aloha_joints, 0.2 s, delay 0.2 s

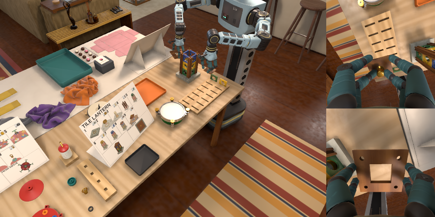R joints 74 41 -88 100 -104 82 -21, 471 -151 109, 1 0 -100, -18 -98 0, 103, tips 19 -59 131, 19 60 132, -19 60 132, -19 -59 132. L joints 89 48 -78 78 -93 100 -64, 552 303 271, 0 0 -100, -6 -100 0, 33, tips 19 25 131, 19 -25 131, -19 -14 129, -19 14 129. Torso joints 749. Base. Camera 1403 1185 1157, -35 -60 -72, -86 51 -1
[1.554, 0.845, -1.369, 1.357, -1.625, 1.753, -1.120, 0.30, 0.019, 0.025, 0.131, 0.019, -0.025, 0.131, -0.019, -0.014, 0.129, -0.019, 0.014, 0.129, 1.285, 0.721, -1.543, 1.738, -1.822, 1.439, -0.359, 0.92, 0.019, -0.059, 0.131, 0.019, 0.060, 0.132, -0.019, 0.060, 0.132, -0.019, -0.059, 0.132, 0.749, 0.000, 0.000, 0.000]

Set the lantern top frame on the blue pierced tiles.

[1.546, 0.847, -1.371, 1.360, -1.627, 1.744, -1.120, 0.30, 0.019, 0.025, 0.131, 0.019, -0.025, 0.131, -0.019, 0.002, 0.121, -0.019, -0.002, 0.121, 1.486, 0.643, -1.424, 1.734, -1.626, 1.673, -0.507, 0.78, 0.019, -0.044, 0.134, 0.019, 0.037, 0.135, -0.019, 0.036, 0.135, -0.019, -0.037, 0.135, 0.753, 0.000, 0.000, 0.000]
